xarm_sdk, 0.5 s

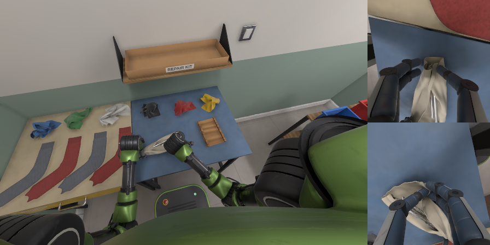R 392 -56 829, -2 1 -100, -91 40 2, 0, tips 0 -8 145, 12 3 147, -12 4 147. L 421 166 819, -13 -2 -99, 99 11 -13, 29, tips 0 23 145, 12 -22 147, -12 -23 146. Base. Camera 99 -16 1604, 51 -12 -85, -23 -97 0
right.set_servo_cartesian([392.1, -55.7, 828.9, 178.9, 0.1, -113.8])
right.set_gripper_position(0)
right.move_thumb(0.0, -8.0, 145.4)
right.move_index(11.5, 2.7, 147.0)
right.move_middle(-11.5, 3.9, 147.1)
left.set_servo_cartesian([421.2, 165.7, 819.2, -172.4, 0.0, 96.3])
left.set_gripper_position(194)
left.move_thumb(0.0, 23.4, 145.3)
left.move_index(11.5, -22.4, 146.8)
left.move_middle(-11.5, -22.5, 146.1)
base.move(0.0, 0.0, 0.0)

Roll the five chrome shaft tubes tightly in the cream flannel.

right.set_servo_cartesian([392.3, -55.8, 828.9, 178.9, 0.1, -113.8])
right.move_thumb(0.0, 14.5, 133.0)
right.move_index(11.5, -15.0, 137.3)
right.move_middle(-11.5, -13.6, 137.5)
left.set_servo_cartesian([421.7, 170.4, 848.0, -172.4, 0.0, 96.3])
left.set_gripper_position(192)
left.move_thumb(0.0, 23.8, 145.0)
left.move_index(11.5, -23.2, 146.6)
left.move_middle(-11.5, -22.3, 146.2)
base.move(0.1, 0.0, 0.0)
